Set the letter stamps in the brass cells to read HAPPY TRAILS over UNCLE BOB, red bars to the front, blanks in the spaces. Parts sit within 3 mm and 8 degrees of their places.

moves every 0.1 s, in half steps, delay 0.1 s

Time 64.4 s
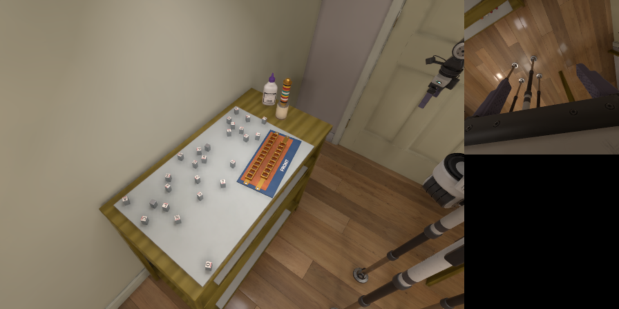C549 R707669473500600500578500563110e757647409

hold
B503501501
B510505504
B521510509
B531514514
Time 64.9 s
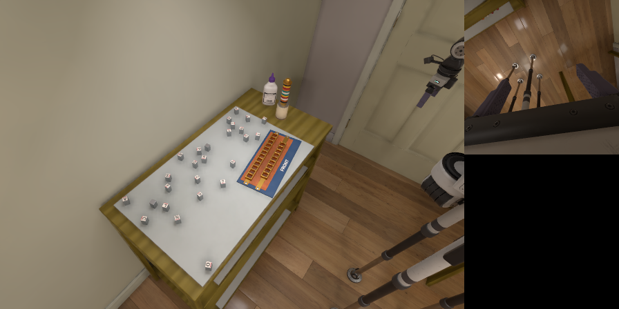C549 R702669475500600500577500564110e752647411

B541518517
B548522520
B553525522
B557527524
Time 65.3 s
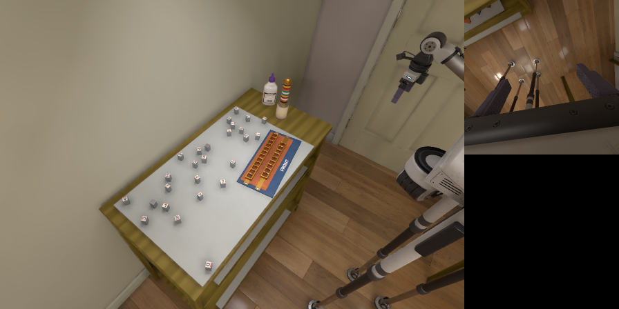C549 R673669483500600500573500569110e727647422

B559528525
B560528526
B558527525
B554525523
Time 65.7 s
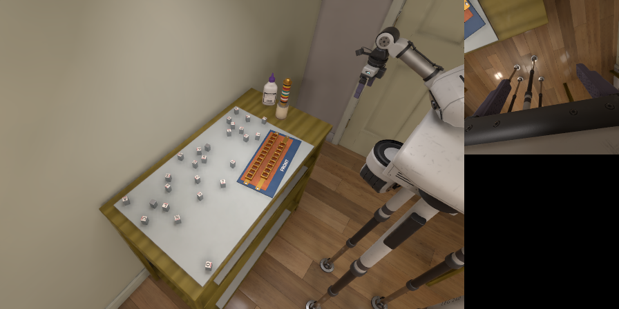C549 R634669491500600500567500574110e694647435

B549523521
B542520518
B534516515
B525511511
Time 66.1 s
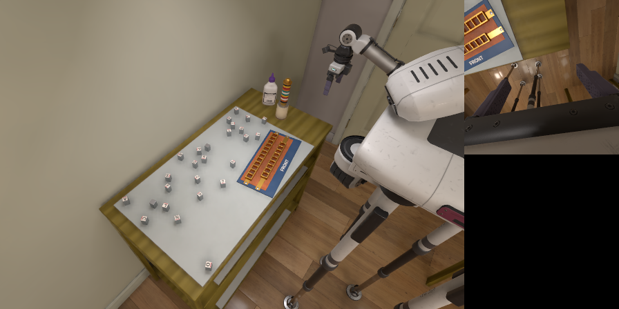C549 R609669495501600500563500577110e673647441

B515506506
hold
hold
hold
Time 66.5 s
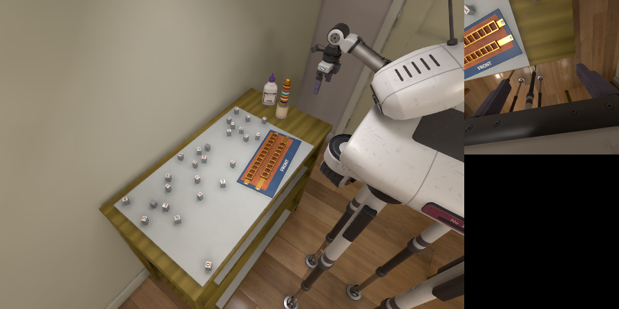C549 R601669496500600500562500578110e663647443

hold
hold
hold
hold
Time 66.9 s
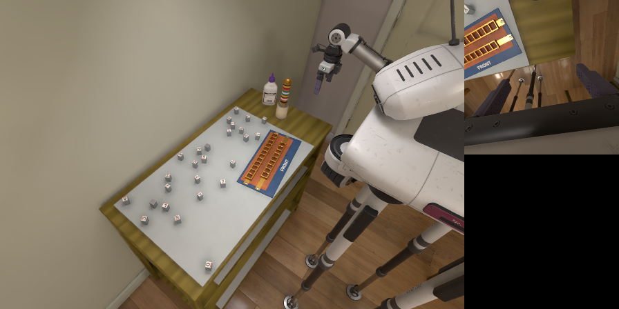C549 R601669496500600500562500578110e664647443

R485504492500494500460e497486494
R468510484500488500460e493486499
R447516476500482500460e487496515
R426522465500474500500e479504529
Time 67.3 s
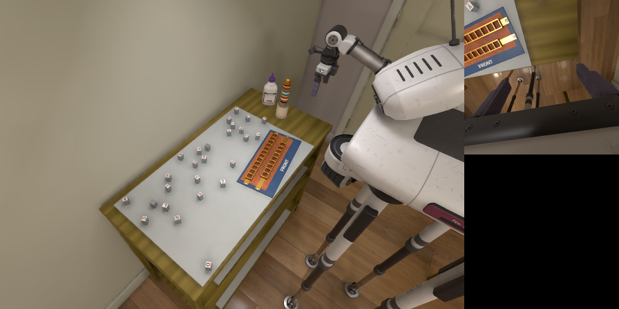C549 R595671493500600500556500583110e662645444

R406528455500468500500e468502538
R393532448500462500460e457502547
R388534444500460500460e447502552
R388534444499460501466e439502555
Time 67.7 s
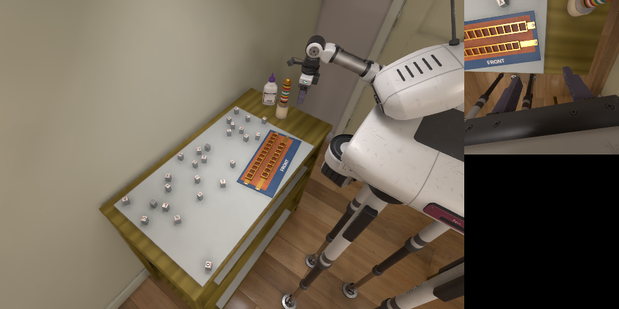C549 R573678482501600500531499595054e653646454

R387534446499460501500e427500556
R387534446499460501500e419500556
R388534444499460501500e412500552
R388534444501460501500e402500548
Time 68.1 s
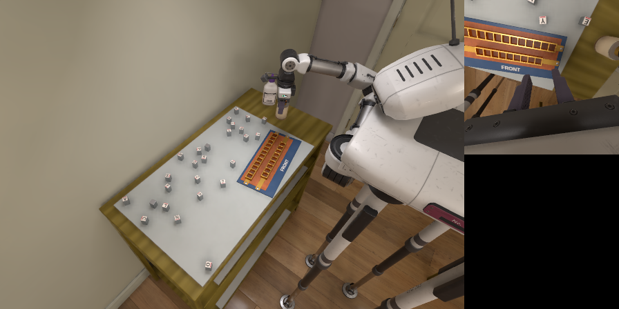C549 R548685470501600499501501600034e635645466

R387534446501462501500e394504544
R389534447499462501500e390506538
R389534447499460501500e385508531
R389534447501460501500e379512522
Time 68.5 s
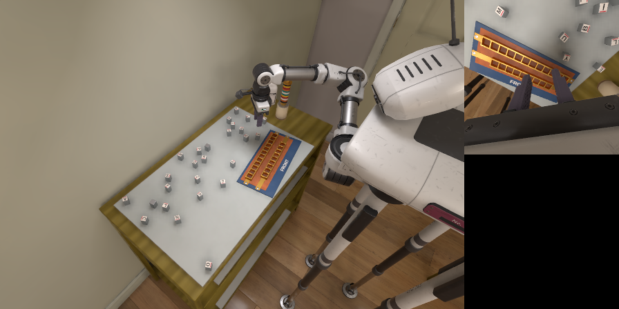C549 R524693459501600500472500596034e611646474

R387534446501460501500e377512513
R387534446499460501500e377518504
R389534447499460501500e378522497
R389534447500460503500e379524487
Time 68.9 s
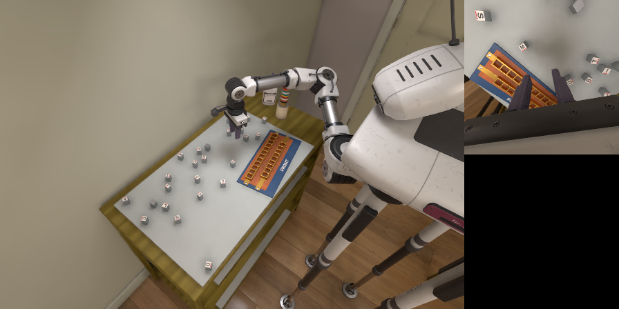C549 R499700447501600500444501583034e583650476

R387534448501462501500e380524477
R387534448501462501500e382528468
R387534448500460503500e389530461
R387534448500460503500e390530451
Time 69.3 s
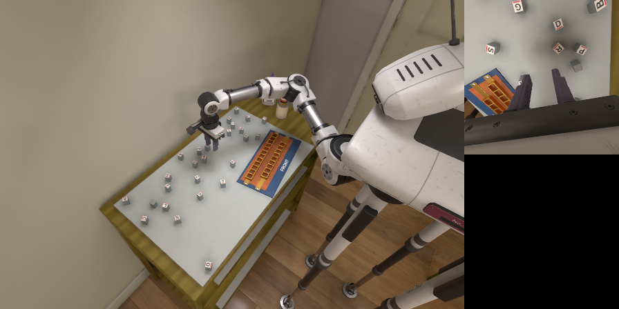C549 R475708435501600500422500563034e557655469

R387534448501460501500e390532440
R387536448501460501500e395532431
R387540448499460501500e399534421
R389540450500462503500e410536415
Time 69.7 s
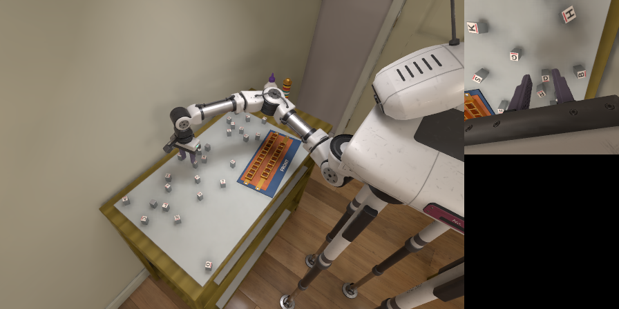C549 R453715425501600500408501540034e540660458

R405542456501468501500e421536414
R422538467501474501500e440530423
R447530481500482503500
R468520490500488503500
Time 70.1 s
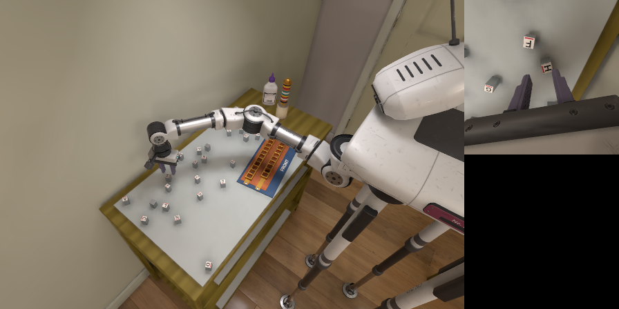C549 R433724415501600500401501517034e520669437

R484510499
hold
hold
hold
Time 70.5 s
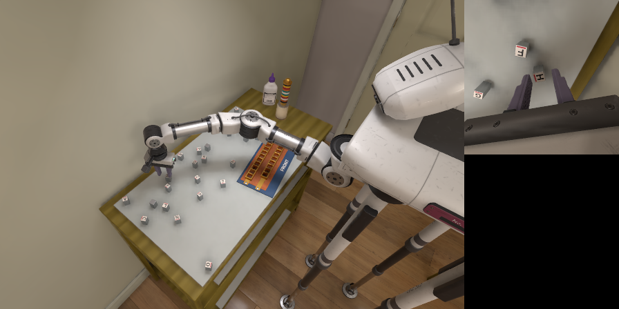C549 R431725415500600500401500515034e519670435

hold
R504504504
R509508508
R509510508
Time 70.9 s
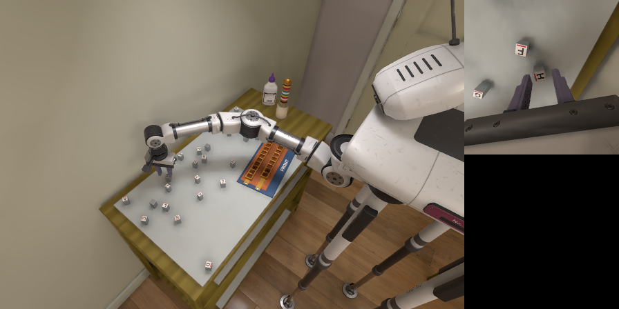C549 R432726416500600500401500515034e520670437

R506510508
R504516504
R503522503
R500524500
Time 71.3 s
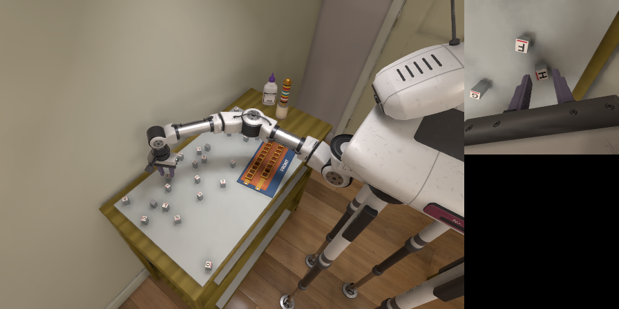C549 R433729417500600500401500515034e521672439

R500520500500500500466
hold
hold
R500500500
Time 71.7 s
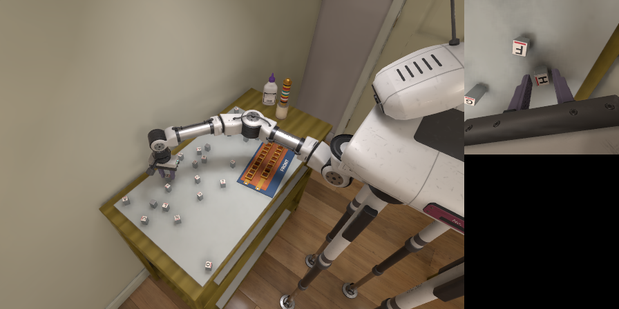C549 R433732417500600500401500515030e521673439

hold
hold
R500498500
R500486500
R501468501
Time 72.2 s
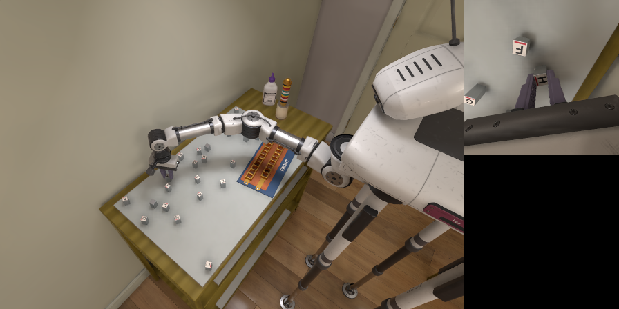C549 R433732417500600500401500515019e521673439

R516446501e508466510
R531434501500504500500e525454526
R557446503500508500500
R578468504499508499500
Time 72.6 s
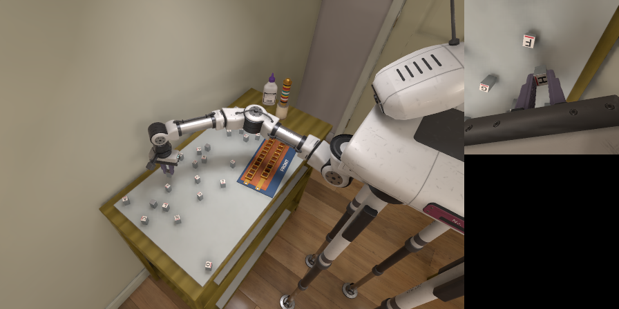C549 R438720417499600500401499517019e526665445

R598484506499510499500
R612492505499512499500e577482576
R621496504499514499500e584480571
R621496504499514499500e586482563
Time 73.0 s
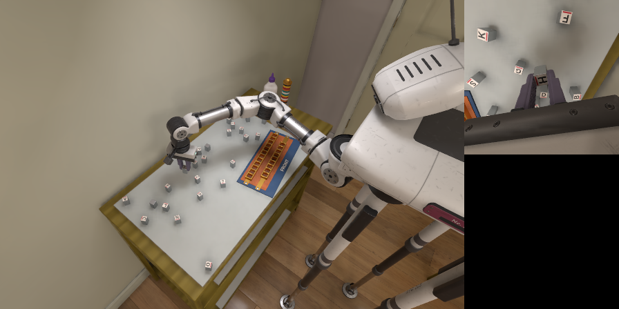C549 R457717418499600500403499523019e538662457

R621498504500514497500e586484554
R621500504498514496500e587490550
R621500504499514499500e590490544
R619502506499514499500e594492540
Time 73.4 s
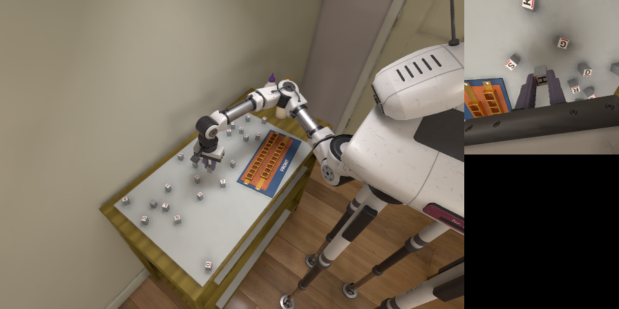C549 R483716419499600500406499533019e557659470

R619502506499514499500e593494531
R618504505499512499500e597496527
R602510504499512499500e586500519
R582514502499510499500e570502512
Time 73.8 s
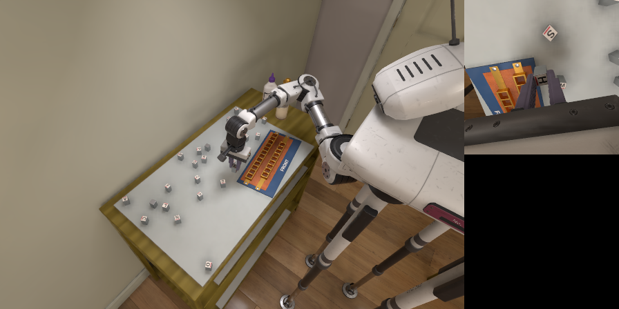C549 R511717420499600500410499543019e582657478

R555516502499506499500
R534514501499504499500
R516510501
hold
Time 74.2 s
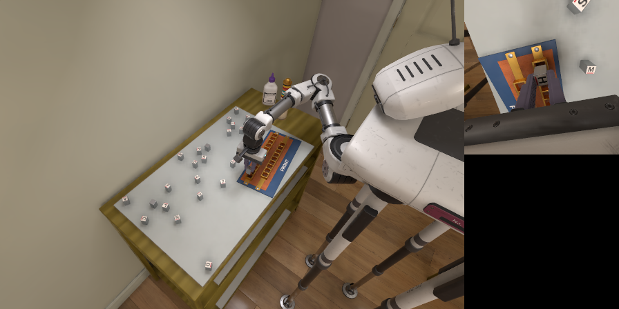C549 R522720420500600500412500548019e590658479

hold
hold
R499510501
R500520503
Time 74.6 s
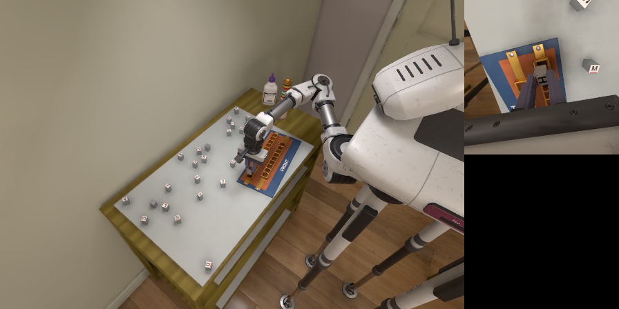C549 R522721420500600500412500548019e590659479

R500524503
R500522500
R499520499
R500518500
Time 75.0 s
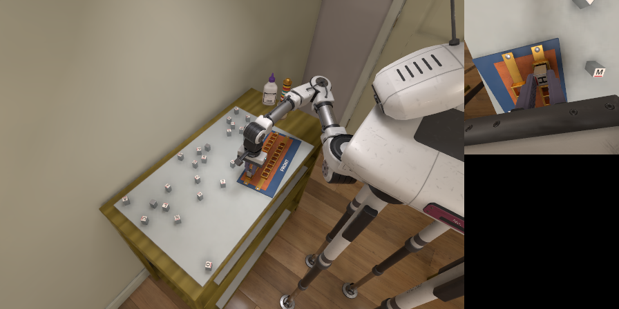C549 R522726420500600500412500548019e589662480

R500516500
R500514500
R500510500
R500508500
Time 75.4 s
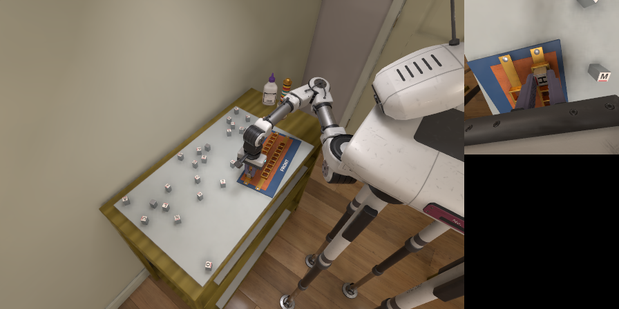C549 R522729420500600500412500548019e589663480

hold
R500502500
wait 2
R500502500500500500514
R500500500
R500486500
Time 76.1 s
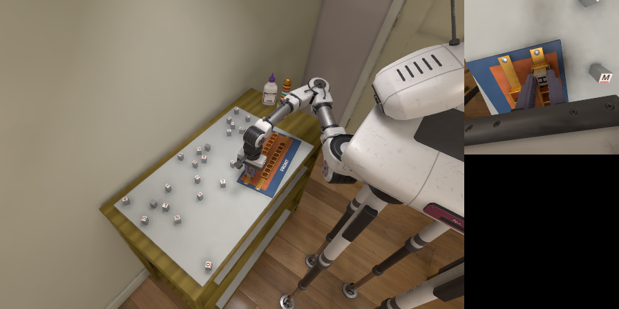C549 R522730420500600500412500548019e589663480

R500472503e503482494
R496466516e513478495
R492468533500502500500
R484476556500506500500
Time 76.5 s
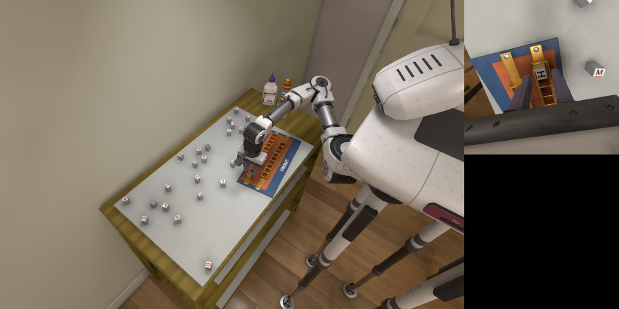C549 R522724423500600500412500548033e592660480

R477486579500508500500
R472494599500508500500
R470496613500508500500e526508502
R467498619503510500500e518500501
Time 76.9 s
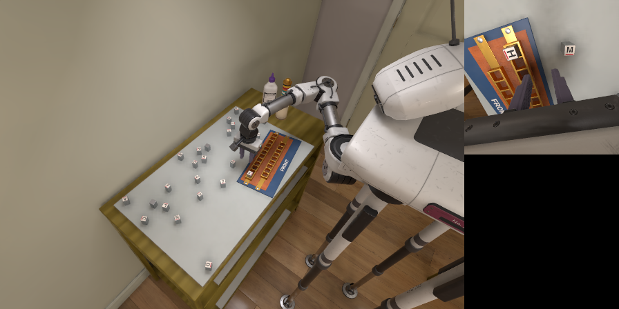C549 R517721441500600499415500553033e598662480

R466498620503510500500e509508502
R466500620501510501500e496510502
R467502619501510501500e490508502
R467500619501510501500e480506501
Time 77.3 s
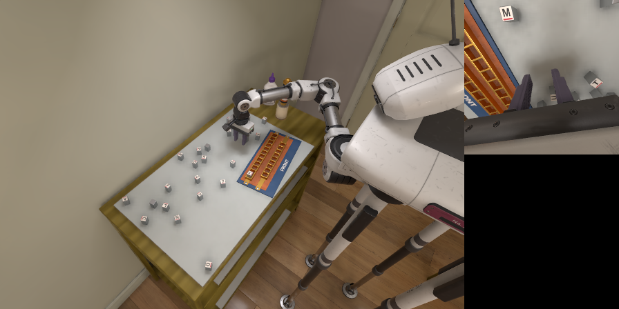C549 R510721467500600499419500559033e598664481

R467500619501510499500
R466502620503510500500
R464506616501510501500
R471510600501510501500e456508498
